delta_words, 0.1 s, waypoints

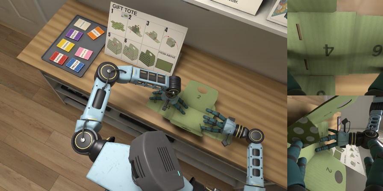R 309 1030 353, -89 18 43, -16 -98 8, 112, tips 18 -66 131, 19 66 131, -19 66 131, -19 -66 131. L 146 1134 478, 0 100 1, -90 0 44, 112, tips 19 95 112, 19 -94 113, -19 -95 112, -19 94 113. Base. Camera 1929, 1 91 42, 100 -1 0

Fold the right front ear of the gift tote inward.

R down 1 tipaway 0t500500500i500499501m500499501r500500500 L left 2 down 8 tipleft 1t500501499i500501501m500503502r500502497 B500499499
